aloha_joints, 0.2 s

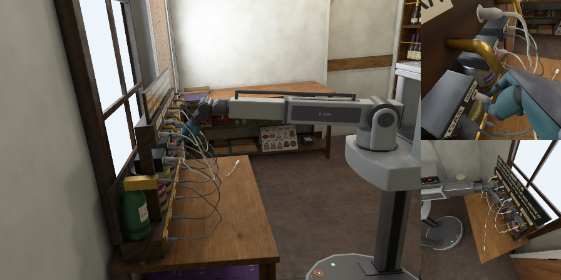R joints 12 94 204 -13 -57 96, 860 -189 301, 62 31 -72, 8 -94 -33, 0, tips 11 37 123, 16 65 123, 6 36 81, -8 30 72, -18 31 64. Torso joints 686. Base. Camera 686 1161 798, 2 -94 -34, -100 1 -8
[0.214, 1.642, 0.204, -0.234, -1.002, 1.675, 0.00, 0.011, 0.037, 0.123, 0.016, 0.065, 0.123, 0.006, 0.036, 0.081, -0.008, 0.030, 0.072, -0.018, 0.031, 0.064, 0.686, 0.000, 0.000, 0.000]

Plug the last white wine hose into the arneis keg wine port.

[0.213, 1.639, 0.198, -0.235, -0.999, 1.676, 0.13, 0.014, 0.026, 0.122, 0.015, 0.076, 0.123, 0.006, 0.036, 0.084, -0.008, 0.031, 0.074, -0.018, 0.032, 0.067, 0.686, 0.000, 0.000, 0.000]
